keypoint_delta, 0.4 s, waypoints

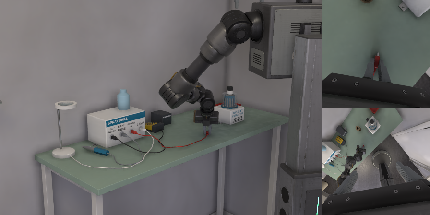R 404 128 2156, 0 100 0, 98 0 22, 110. L 231 742 2159, 8 91 42, 98 0 -20, 13. Camera 758, 0 27 96, 100 0 0

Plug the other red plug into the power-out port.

R500500500 L487457518473500507496500496
